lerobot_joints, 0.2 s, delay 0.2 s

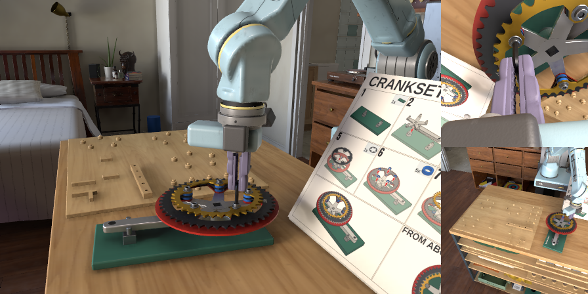R joints -21 49 3 85 -17 53 -41, 607 235 944, 2 1 -100, 79 -61 1, 4. Torso joints 581. Base. Camera 822 714 1156, -34 -89 -29, -93 35 1
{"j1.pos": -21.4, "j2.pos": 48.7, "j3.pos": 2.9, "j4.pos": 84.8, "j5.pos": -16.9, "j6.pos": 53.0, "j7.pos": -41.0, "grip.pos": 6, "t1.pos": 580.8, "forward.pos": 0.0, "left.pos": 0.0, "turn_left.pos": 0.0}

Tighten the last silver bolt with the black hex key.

{"j1.pos": -30.1, "j2.pos": 49.4, "j3.pos": -10.4, "j4.pos": 84.1, "j5.pos": -4.4, "j6.pos": 54.7, "j7.pos": -4.1, "grip.pos": 0, "t1.pos": 580.4, "forward.pos": 0.0, "left.pos": 0.0, "turn_left.pos": 0.0}
